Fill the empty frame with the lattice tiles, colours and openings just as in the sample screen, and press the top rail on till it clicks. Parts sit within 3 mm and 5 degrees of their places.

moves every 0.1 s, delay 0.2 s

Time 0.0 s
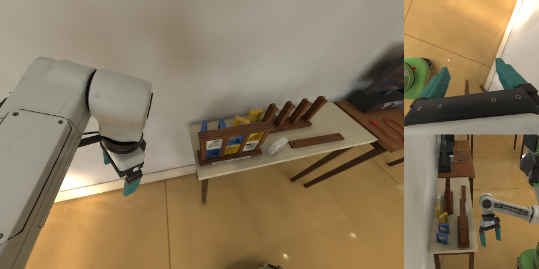C552 R449582287459589480433486573094e466538216 E480553

hold
B500498500
B501493500
B503486500
B504479501
B505473501
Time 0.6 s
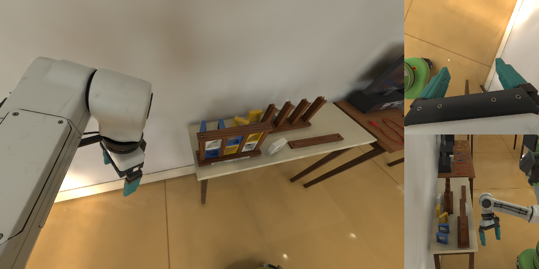C552 R449582287459589480433486573094e467538216 E480553

B506466501
B507460501
B508454501
B508448501
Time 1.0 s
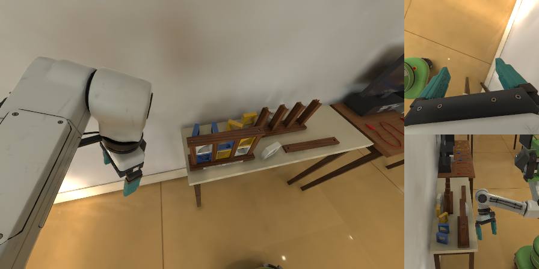C552 R449582287459589480433486573094e466538216 E480553

B509444501
B510440501
B511436502
B512433502
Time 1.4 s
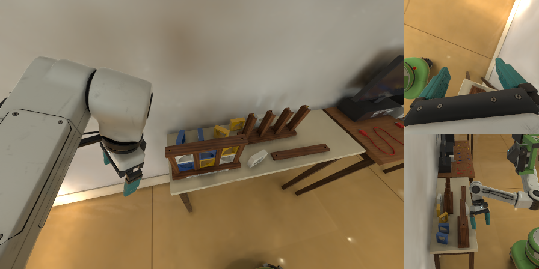C552 R449582287459589480433486573094e463538215 E480553

B512431501
B512430501
B512429502
B512430502
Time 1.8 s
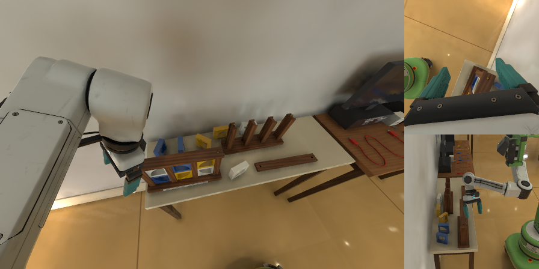C552 R449582287459589480433486573094e466538216 E480553

B512431501
B512432501
B512434502
B511437502
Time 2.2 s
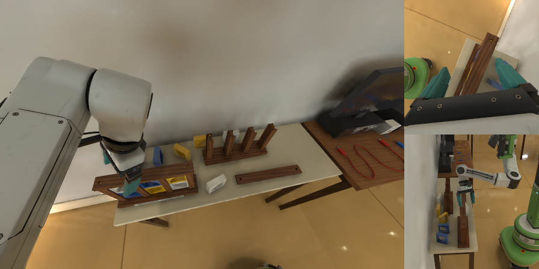C552 R449582287459589480433486573094e466538216 E480553

B510440501
B509444501
B509450501
B508456501
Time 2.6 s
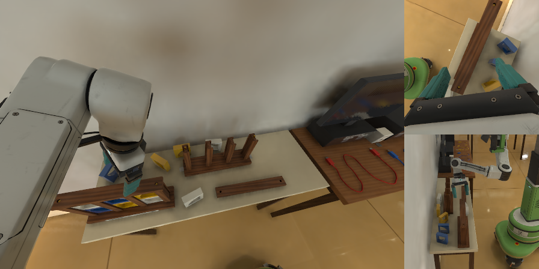C552 R449582287459589480433485573094e464538215 E480553

B507461501
B506467501
B504473501
B503480500
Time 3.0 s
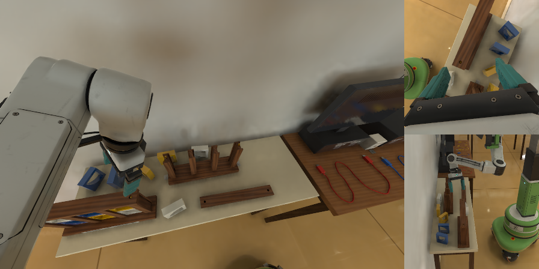C552 R449582287459589480433486573094e465538216 E480553

B502488500
B501495500
hold
hold
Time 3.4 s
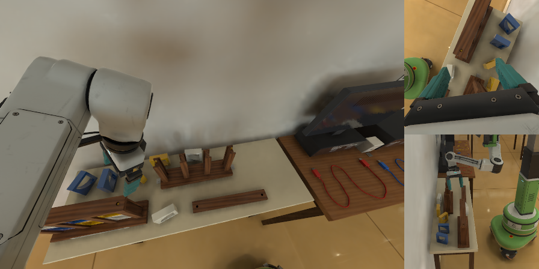C552 R449582287459589480433486573094e466538216 E480553

R495507501500497499488e499496501
R489514502501492498470e499496506
R485521505503481496500e498495513
R485524509505471494460e498498521
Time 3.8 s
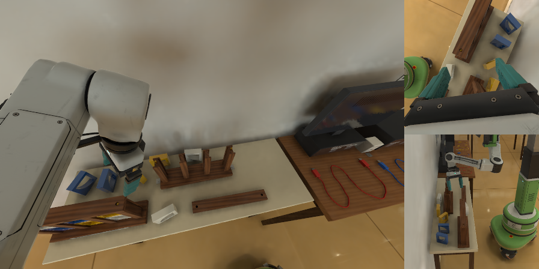C552 R447585287461590478429486569094e466537217 E480553

R486525513507463493460e499501526
R487524516508460494460e499499527
R488524518509459495500e501507524
R488524520510459496500e503516521
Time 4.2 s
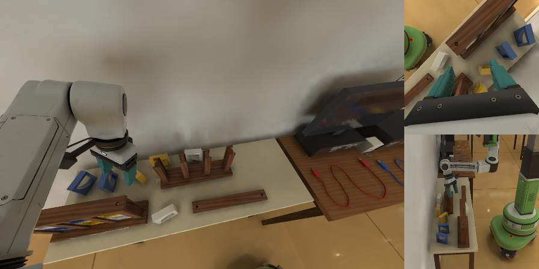C552 R441595292483595472404490526064e466536227 E480553

R489524520511459498500
R489525520511459500500
R490526520511458502500
R490527520511459503500
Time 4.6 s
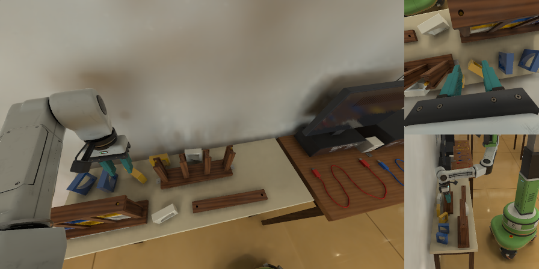C552 R436605301501598482406494466042e467544235 E480553

R491529518510462504500e506520503
R492529515509466505500
R494526510506476504500
R497521506503487503500
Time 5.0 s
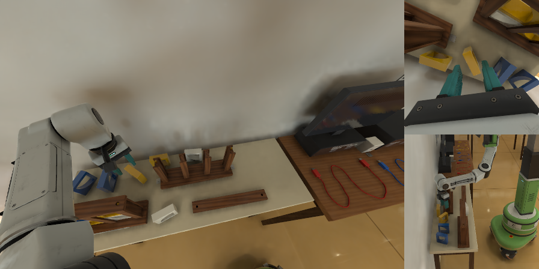C552 R432617308502600497438499421042e470552237 E480553

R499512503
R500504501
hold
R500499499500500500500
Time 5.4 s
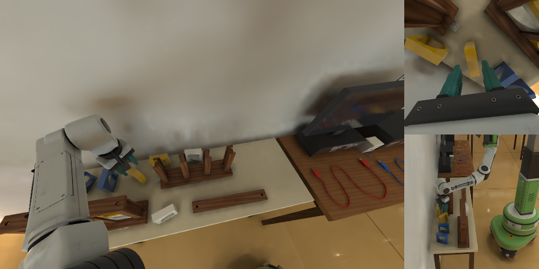C552 R431623310500600499448500415042e471556238 E480553

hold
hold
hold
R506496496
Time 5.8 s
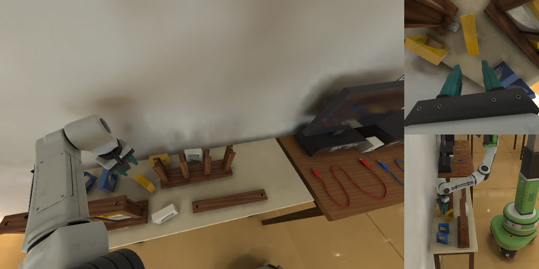C552 R431623309500600499448500414042e471556238 E480553

R513493491
R521494483
R526497479501501500500
R523502481e503508472
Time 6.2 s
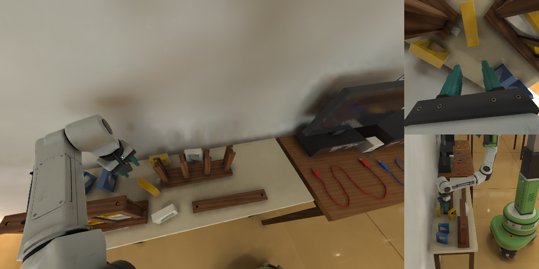C552 R436621306500600500448500415042e471557231 E480553

R516507488
R508506495
hold
hold
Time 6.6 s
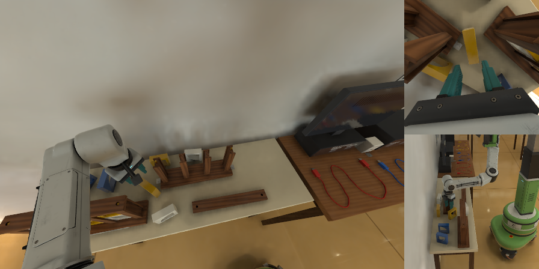C552 R443623300500600500447500415042e473561223 E480553

hold
R503504496
R507510492
R509517491
R509522493
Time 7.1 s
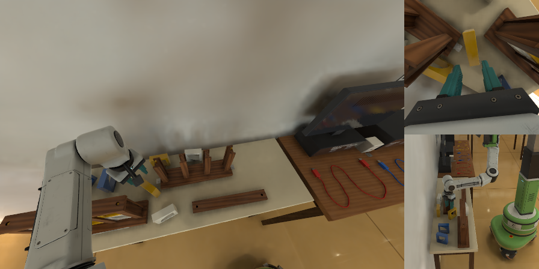C552 R444625299500600500447500415042e473562221 E480553

R505521495
R502516498
R500508499
hold
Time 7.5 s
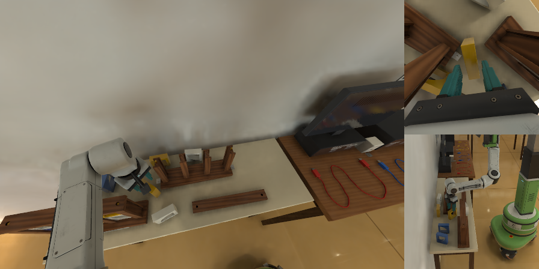C552 R446632297500600500447500415042e476567219 E480553

hold
R500500500500500500460
R500500500500500500460
R500500500500500500460
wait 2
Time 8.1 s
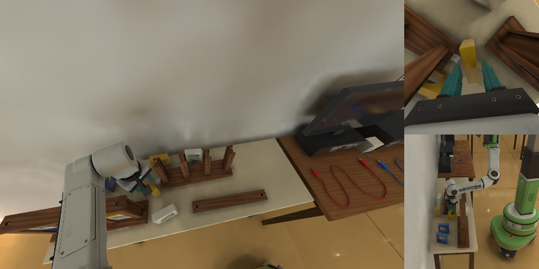C552 R446634297500600500447500415042e476567219 E480553

R500500500500500500463
hold
hold
hold
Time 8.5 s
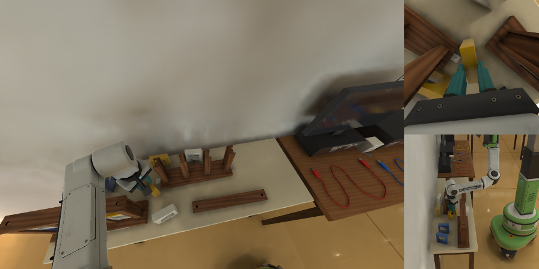C552 R446634297500600500447500415025e476567220 E480553

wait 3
R500492500
R501483500
R502471498e493485495
R505462495500502500500
R512454490500510500500
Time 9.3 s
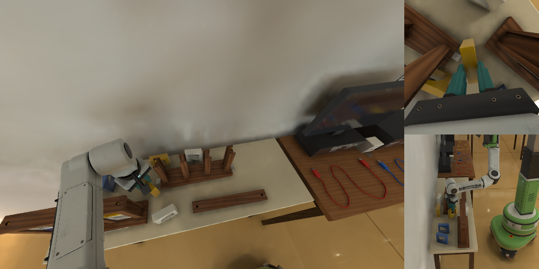C552 R447628296500600500447500415025e475564218 E480553

R520451486500520500500
R524453485499530500500
R525457486499537499500e494475483
R526461489499541499500e494474486
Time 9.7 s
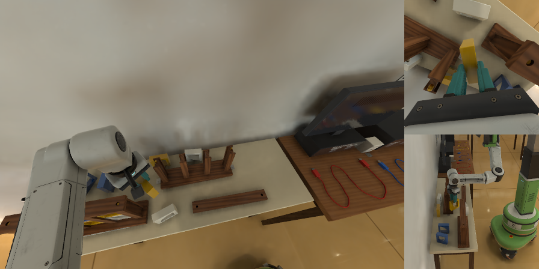C552 R454609292499600500427500431025e472556211 E480553

R528462491500542499500e494474490
R529463495500543499500e493470494
R530463498500543500500e492462497
R532465503500542500500e493466503
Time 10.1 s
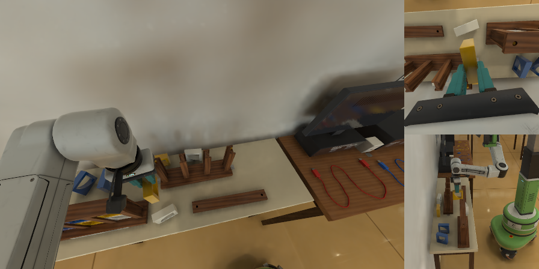C552 R466591288500600500400500491025e470545206 E480553

R533467507500542499500e494474511
R533469513499542499500e494488521
R533472519500542500500e495503531
R533478525500542500500e495505537
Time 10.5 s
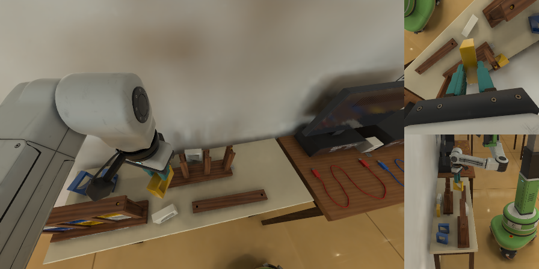C552 R480578291500600500413500550025e467535210 E480553

R531484530500542500500e496501543
R529492536500541500500e498502547
R526501539500539500500e501502548
R520513535500530500500e502499538
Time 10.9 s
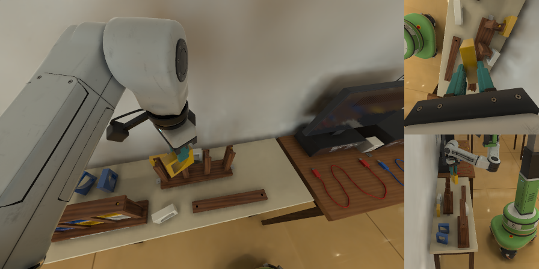C552 R491572302500600500450500587025e465536227 E480553

R514520528500520500500e502499526
R507520517501510500500e501499512
R503516508501504500500e500499503
R500509501500501500500
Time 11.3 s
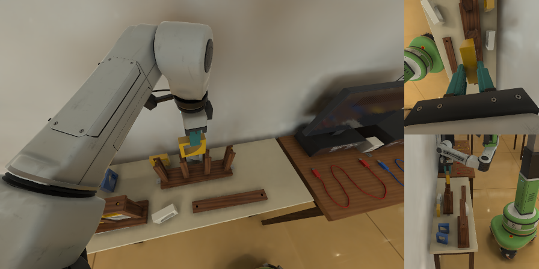C552 R498579314500600500481500598025e466536239 E480553

hold
R500499500
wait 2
R500506500
R500512500
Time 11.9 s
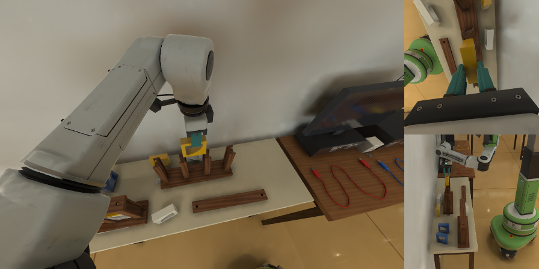C552 R498582315500600500482500598025e466536240 E480553

R501515500
R501515500501499500500
R500514500
R500515500500500500500
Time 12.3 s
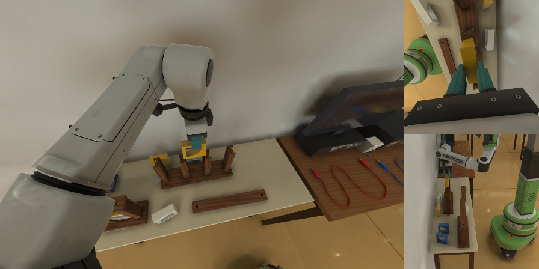C552 R498588315500600500481500598025e467539239 E480553

R500523500
R500533500
R500540500e504519496
R500544500e505520496
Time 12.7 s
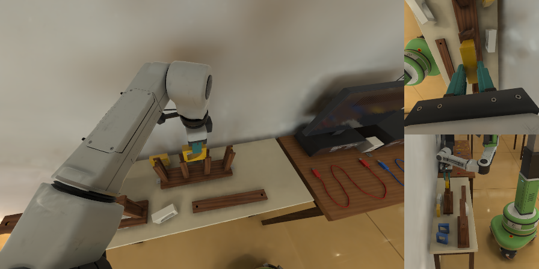C552 R498596315500600500481500598025e468545238 E480553

R500545500e507523498
R500545501e507523497
R500539500
R500532500
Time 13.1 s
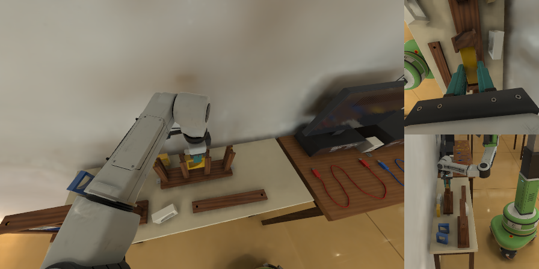C552 R498614315500600500481500598026e471554237 E480553

R500523500
R500515500500500500513
R500507500
R500502500
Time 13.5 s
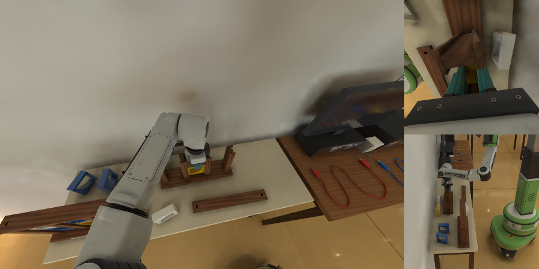C552 R498627315500600500481500598025e473560237 E480553

hold
hold
hold
hold
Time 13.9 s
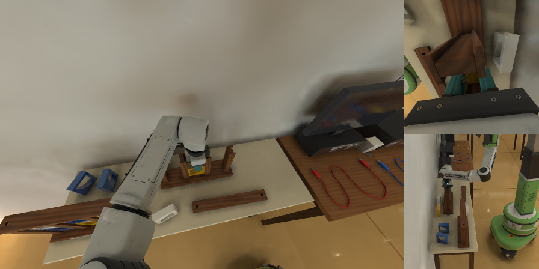C552 R498628315500600500481500598038e473560237 E480553

hold
R500491500
R500481500
R500469500
R501460500
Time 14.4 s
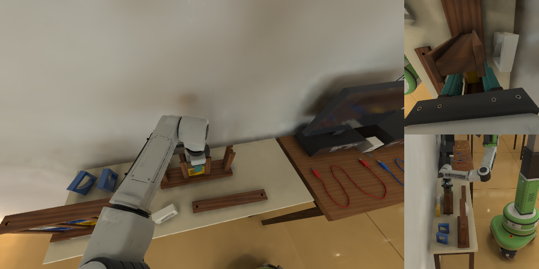C552 R498626315500600500481500598038e472558237 E480553

R500453500e492476503
R500452501e492473504
R497452507e493472509
R494456517500501500504
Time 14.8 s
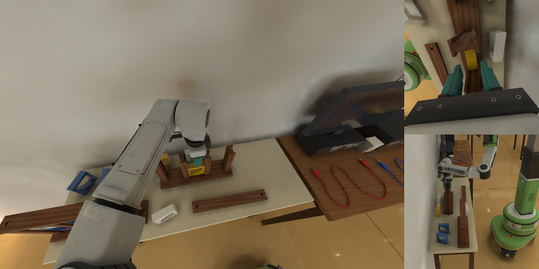C552 R498609315500600500481500598038e469549238 E480553

R488478530501504500500
R484505538503506500500
R487531535503507500500
R491546525503507501500e508520513
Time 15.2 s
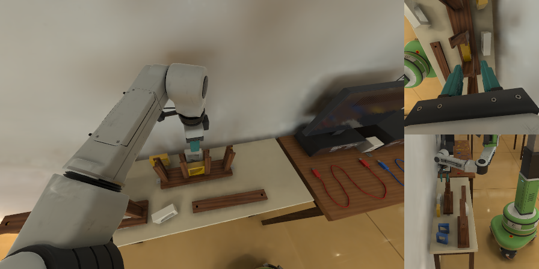C552 R494596324500600501485499599042e469543246 E480553

R495551514503505501500e508523505
R498548506e508524502
R500538502501501500500e506518500
R500526501e504512500
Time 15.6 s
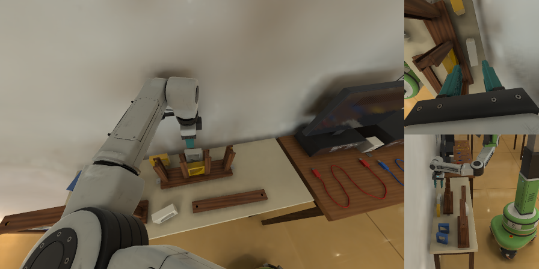C552 R491616333500600505493495600042e472552250 E480553

R500512500e502506499
R500504500e501503500
R500500500
hold
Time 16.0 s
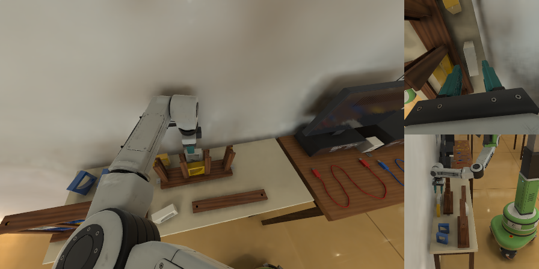C552 R491623334500600505493495600042e473555250 E480553

hold
R500505500
R500512500
R500520500
R500523501
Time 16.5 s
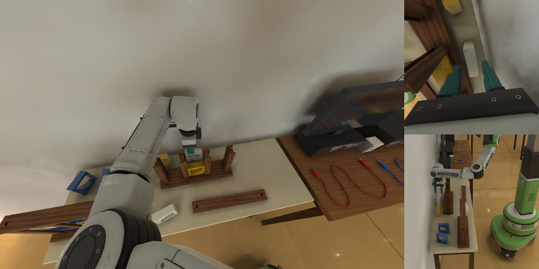C552 R491625334500600505493495600042e474557250 E480553

R500520501
R501514501
R500507500
hold
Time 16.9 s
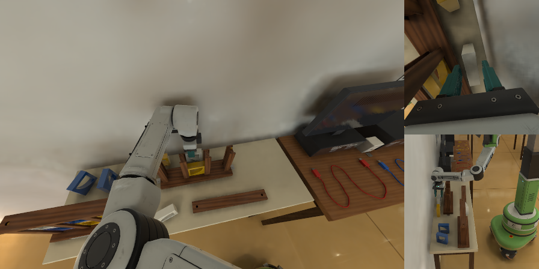C552 R491633334500600505493495600042e476561251 E480553

hold
R500499500500499500460
R500500500500499500460
R500500500500500500460
hold
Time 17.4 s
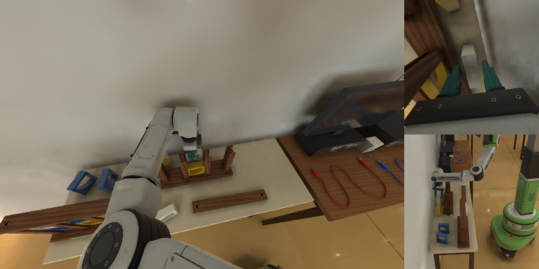C552 R491634334500600505492495600042e476561251 E480553

R500500500500500500460
hold
hold
hold
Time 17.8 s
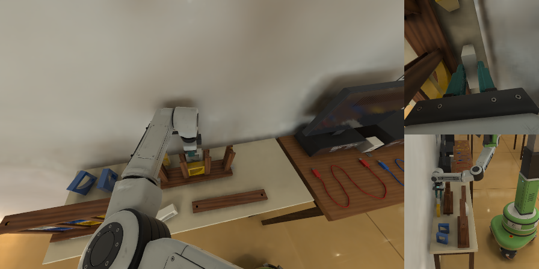C552 R491634334500600505492495600026e476561251 E480553

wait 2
R500492499
R500484499
R500471499
R500462498e491479499
R500451497
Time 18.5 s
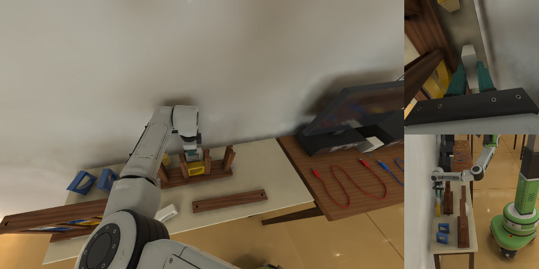C552 R491630334500600505492495600026e475559250 E480553

R501445497
R503442496
R505442495
R509444493500499500500e493469500
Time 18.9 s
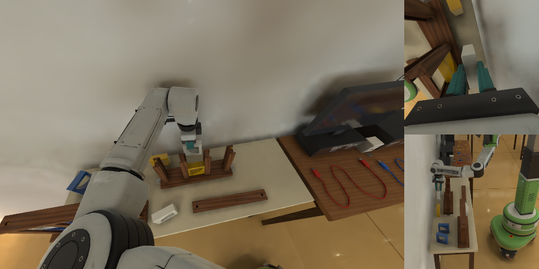C552 R491609333500600506492494600026e471548249 E480553

R515446491500498500500
R523450487499497500500
R531456484499496500500
R539469481500495500500e501496505
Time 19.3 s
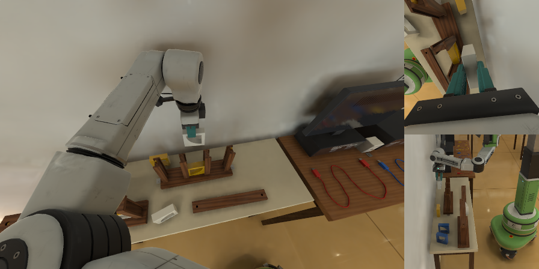C552 R496586329499600506490494599026e468536249 E480553

R544484480500495500500e501502505
R539504483500496500500e500501503
R528517487500497499500e502504503
R516521493500498499500
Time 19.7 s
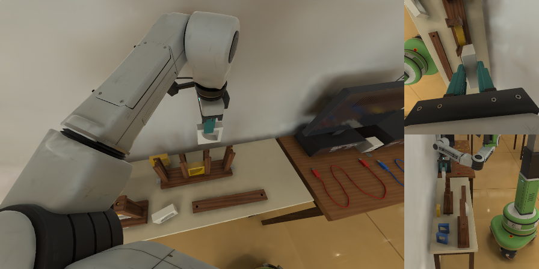C552 R513577321498600506483494598026e468535251 E480553

R507517497
R502509499
hold
hold
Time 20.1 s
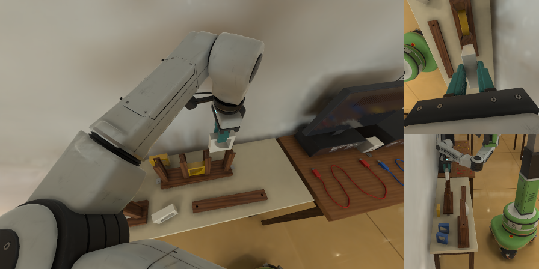C552 R518583319499600505482495598026e469538251 E480553

R500507500
R500513499
R500515499
R500514500
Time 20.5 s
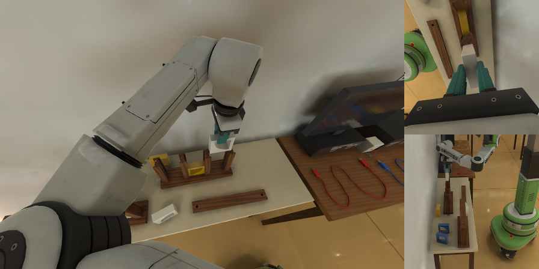C552 R517586319499600505482495598026e469540250 E480553

R500519500
R500527500
R500538500e504518496
R500545500
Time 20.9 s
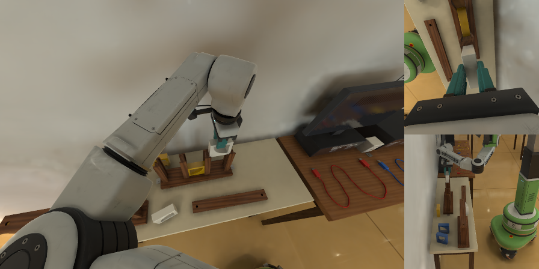C552 R517593319499600505482495598026e470545249 E480553

R500549500
R500548500
R500543500
R500537500
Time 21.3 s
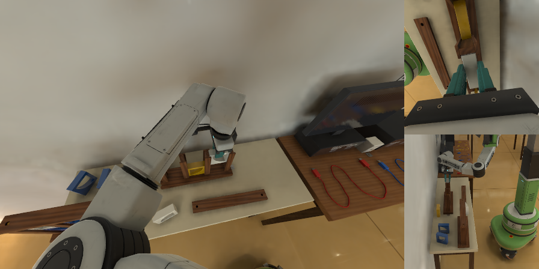C552 R517613319499600505482495598026e473556246 E480553

R500526500
R500517500499500500512
R500507500
R500502500500500500500
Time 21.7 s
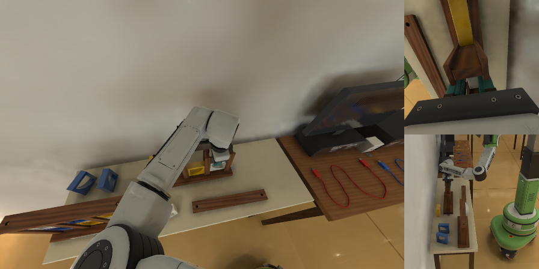C552 R517627319499600505481495598026e475562245 E480553

hold
R501500500
hold
hold
